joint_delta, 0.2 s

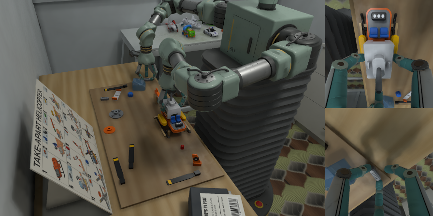R joints 87 77 -110 119 -126 84 7, 360 -407 26, 0 0 -100, -97 -23 0, 38, tips 0 -29 146, 20 12 145, -25 15 147. L joints 82 10 -89 110 -135 113 93, 385 -31 96, 0 0 -100, 87 49 0, 65, tips 0 41 146, 35 -20 147, -35 -20 147. Torso joints 355. Base. Camera 734 745 686, -31 -75 -58, -93 37 2

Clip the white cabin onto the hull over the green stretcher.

R500500500500500500500485t500504499i500500500m504494498 L493500495498494494502485t500496499i496504499m505503499 B500500500
